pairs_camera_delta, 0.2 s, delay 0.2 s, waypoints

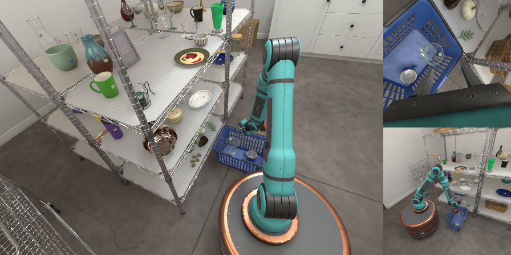R 367 22 1400, -22 22 95, -50 -86 8, 65. Camera 1450, -11 -68 -73

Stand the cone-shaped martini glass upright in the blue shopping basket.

done
